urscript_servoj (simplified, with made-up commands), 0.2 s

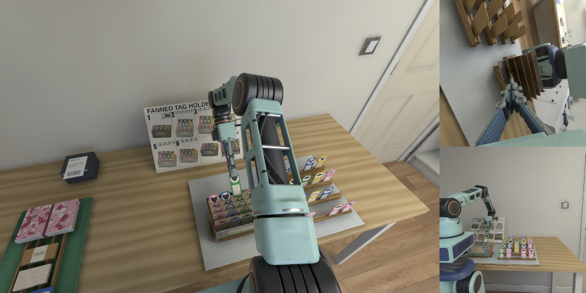R joints 13 66 14 63 -15 99 -87, 462 -62 154, -72 -1 -69, -69 0 72, 0. Torso joints 444. Base. Head -15 45. Camera -2 114 783, 68 -18 -71, -26 -97 0
servoj([0.2233, 1.1548, 0.2517, 1.1003, -0.2559, 1.7265, -1.5213])
rq_move(255)
set_torso([0.444])
set_base([0.000, 0.000, 0.0000])
set_head([-0.2626, 0.7865])

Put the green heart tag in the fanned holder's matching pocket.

servoj([0.2247, 1.1540, 0.2477, 1.1465, -0.2604, 1.6841, -1.5104])
set_base([0.000, 0.000, 0.0001])
set_head([-0.2608, 0.7863])
